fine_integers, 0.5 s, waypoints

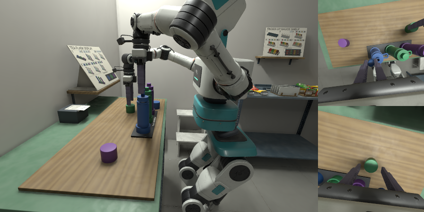R 530 -124 88, 0 0 -100, 4 -100 0, 79. L 405 166 234, 0 0 -100, 0 -100 0, 24. Base. Camera 296 815 394, 5 -94 -33, -100 -6 2
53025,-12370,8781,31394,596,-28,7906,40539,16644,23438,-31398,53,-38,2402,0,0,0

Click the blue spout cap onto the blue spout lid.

53040,-12405,8778,31401,594,-29,7906,40548,13777,23024,-31399,67,-44,1403,-1,2,3
